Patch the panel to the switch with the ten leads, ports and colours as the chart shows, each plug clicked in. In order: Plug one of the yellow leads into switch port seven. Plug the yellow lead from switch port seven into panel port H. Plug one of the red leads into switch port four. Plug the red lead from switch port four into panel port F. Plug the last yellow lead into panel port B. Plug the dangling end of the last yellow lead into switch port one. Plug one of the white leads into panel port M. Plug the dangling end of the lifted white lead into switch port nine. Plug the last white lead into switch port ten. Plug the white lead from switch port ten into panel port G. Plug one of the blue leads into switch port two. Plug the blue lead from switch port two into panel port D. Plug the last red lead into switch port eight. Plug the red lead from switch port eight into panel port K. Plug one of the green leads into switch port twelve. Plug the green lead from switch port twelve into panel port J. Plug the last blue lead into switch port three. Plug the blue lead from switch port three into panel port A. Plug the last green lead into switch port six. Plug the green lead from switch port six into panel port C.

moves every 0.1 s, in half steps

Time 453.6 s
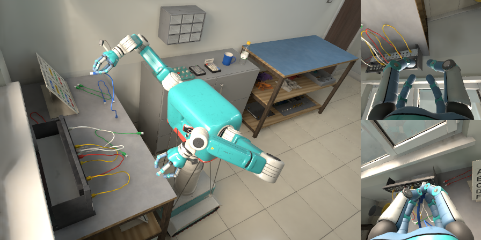C541 R423677529437543435504585553004t500501621i507500623m500518622r490500621e464684629 L511710410444582487573541445036t500525623i524500623m500476623r475500623e611682404

R544426408485462521500t500517487i471500477m503469479r522503484e485476459
R545428406484464523500t500520484i468500473m503466476r525503481e486474453
R545428404481466524500t500517487i471500477m503469479r522503484 L501498503
R546430402480468526500t500519484i468500473m503466476r525503481 L496502513500502500500
R546430402479468528500t500517487i471500477m503469479r521504484 L474518552500510504500
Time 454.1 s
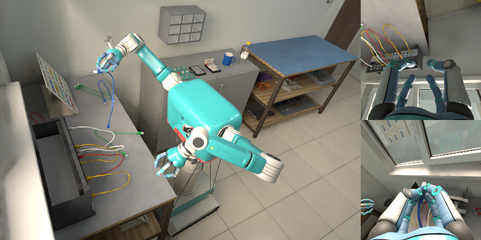C541 R436658502455519413470589535004t500501621i507500623m500518622r490500621e459678615 L511710411444582487572541444036t500525623i524500623m500476623r475500623e610682404

R545430404479470528500t500519484i468500473m503466476r525503481 L455536590500516509500
R543432405478472527500t500522481i466500468m503464471r527503477e486484426 L448542608499518511500e448484501
R545430402477472529500t500523480i465500466m503462469r529503475e489484419 L447542612500518513500e437480505
R546428402476474530500m503462469r529503475e493488411 L447542610500518513500
R543432405475476528500m503463470r528504475e503486410 L447542607498518513500
